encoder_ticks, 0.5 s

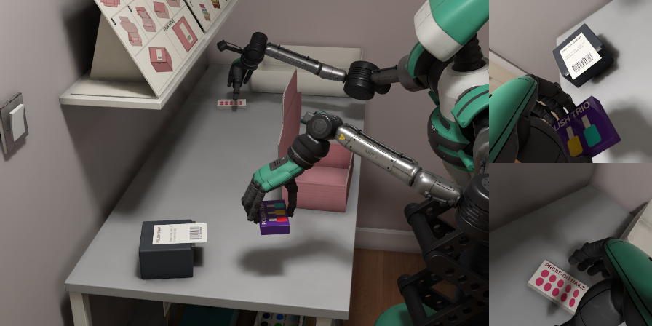R joints 61 46 -16 68 10 -88 76, 634 -586 871, 25 -2 -97, 12 -99 5, 87, tips 15 -4 125, 21 98 125, 4 97 126, -13 98 121, -28 97 106. L joints 89 73 -61 112 68 -75 39, 562 307 947, 1 0 -100, -100 -1 -1, 54, tips 15 -8 124, 22 -77 125, 4 -77 125, -13 -77 122, -28 -90 109. Torso joints 162. Base. Camera 631 1572 1706, -1 -89 -45, -100 2 -2
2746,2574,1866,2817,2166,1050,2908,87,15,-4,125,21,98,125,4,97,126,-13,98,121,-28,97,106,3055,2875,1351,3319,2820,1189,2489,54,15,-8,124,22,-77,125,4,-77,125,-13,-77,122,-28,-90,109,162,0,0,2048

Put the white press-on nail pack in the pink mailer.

2833,2534,1837,2657,2098,1086,2947,88,15,-5,125,21,98,125,4,98,125,-12,99,121,-28,99,106,3056,2874,1351,3319,2820,1189,2489,39,14,-24,123,22,-70,124,4,-72,124,-13,-75,121,-27,-90,109,162,0,0,2048
